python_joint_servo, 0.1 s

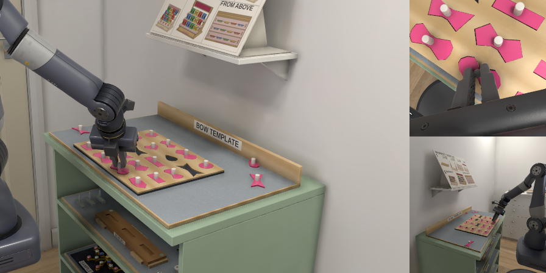R joints 26 11 116 38 51 -98, 395 -46 45, 34 37 -87, 74 -67 0, 11. Torso joints 346. Base. Camera -185 -1150 568, 58 74 -34, 80 -60 5
arm.servo_j([0.462, 0.187, 2.027, 0.670, 0.888, -1.717])
arm.gripper.move(0.011)
torso.move(0.346)
base.move(0.000, 0.000, 0.000)

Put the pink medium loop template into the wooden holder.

arm.servo_j([0.455, 0.195, 2.032, 0.677, 0.874, -1.722])
arm.gripper.move(0.007)
